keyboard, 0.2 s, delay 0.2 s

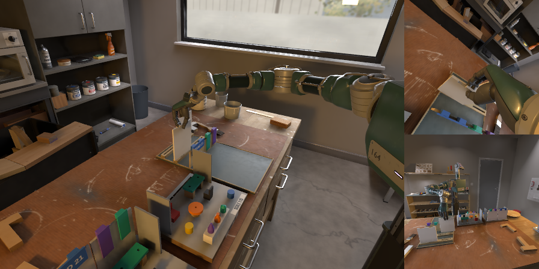R -76 474 930, 3 100 -1, -87 3 49, 1, tips 15 38 124, 23 55 125, 6 54 125, -10 38 59, -21 40 53. Base. Camera 656, 1 49 87, 100 -2 0

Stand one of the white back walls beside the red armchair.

> a11 s42 k1 l3 x1
